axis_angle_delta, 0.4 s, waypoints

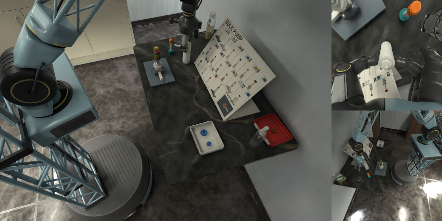R 752 132 861, -1 0 -100, 78 62 -1, 35, tips 0 -31 158, 30 95 176, 0 28 160, -30 103 174. Camera 202 -561 1551, 27 48 -83, 84 -54 -4

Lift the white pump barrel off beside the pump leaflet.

position: 0.0 0.0 -0.8; rotation: 0.11 -0.67 0.73 0.5; gripper: 3.7; thumb: 0.0 -0.1 0.0; index: 0.0 0.1 -0.1; middle: 0.0 0.1 0.0; ring: 0.0 0.0 -0.1
